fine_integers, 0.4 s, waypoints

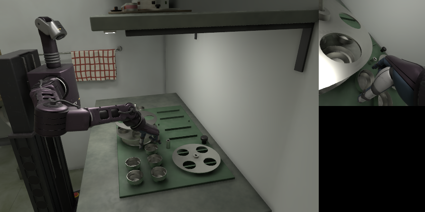R 481 -222 908, 1 0 -100, 93 36 1, 51, tips 13 -6 105, 13 81 106, 6 36 62, -9 34 55, -18 33 50. Base. Camera 499 -1017 1424, 3 92 -39, 100 -4 -3
48100,-22163,90810,17722,25913,97,5149,1267,-552,10465,1296,8079,10629,554,3636,6194,-857,3393,5513,-1814,3279,4985,0,0,0

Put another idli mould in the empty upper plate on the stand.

48237,-22202,88925,17717,25908,-28,3532,1267,655,10501,1297,7180,10522,553,3628,6193,-865,3427,5460,-1787,3295,4977,-6,-7,-2
